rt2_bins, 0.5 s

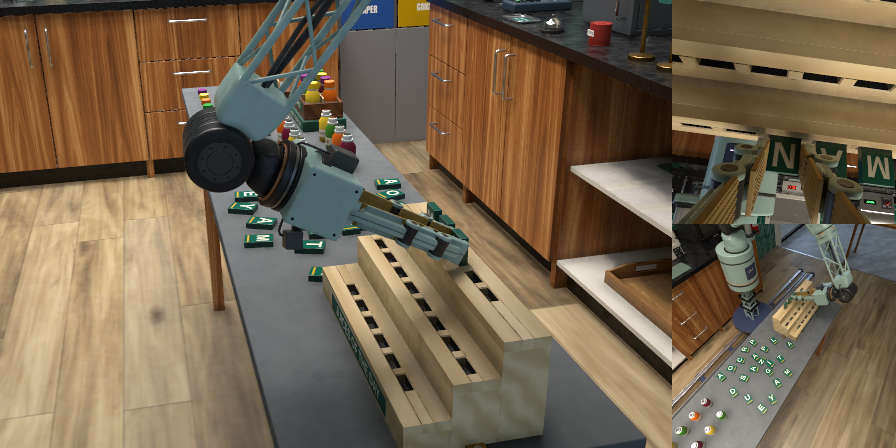R 660 -132 171, -88 0 -47, 0 -100 1, 35. Camera 1034 858 642, -20 -90 -39, -97 23 -2

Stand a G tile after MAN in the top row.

0 128 128 128 128 128 128 183
